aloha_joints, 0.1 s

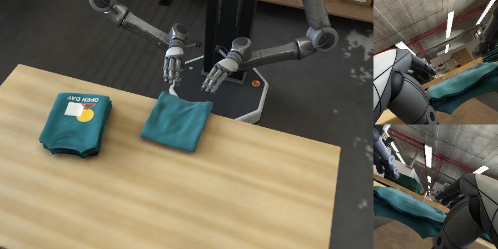R joints 38 41 -96 109 -58 -80 123, 531 -57 808, 75 26 -60, 62 2 78, 104, tips 9 -10 133, 25 113 135, 6 112 136, -12 114 131. L joints 10 34 -60 108 -71 -50 108, 532 67 809, 75 -26 -60, -62 2 -78, 104, tips 9 10 133, 25 -112 134, 7 -113 135, -12 -113 131. Torso joints 688. Base. Camera 1490 298 1908, -57 -19 -80, -31 95 0
[0.172, 0.600, -1.051, 1.888, -1.236, -0.876, 1.889, 1.00, 0.009, 0.010, 0.133, 0.025, -0.112, 0.134, 0.007, -0.113, 0.135, -0.012, -0.113, 0.131, 0.672, 0.721, -1.676, 1.907, -1.019, -1.394, 2.150, 1.00, 0.009, -0.010, 0.133, 0.025, 0.113, 0.135, 0.006, 0.112, 0.136, -0.012, 0.114, 0.131, 0.688, 0.000, 0.000, 0.000]

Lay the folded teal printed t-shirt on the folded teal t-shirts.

[0.181, 0.594, -1.053, 1.788, -1.441, -0.893, 2.073, 1.00, 0.009, 0.010, 0.133, 0.025, -0.113, 0.135, 0.007, -0.112, 0.135, -0.012, -0.113, 0.131, 0.661, 0.697, -1.686, 1.809, -1.137, -1.418, 2.222, 1.00, 0.009, -0.010, 0.133, 0.025, 0.113, 0.135, 0.006, 0.113, 0.135, -0.012, 0.114, 0.131, 0.687, 0.000, 0.000, 0.000]
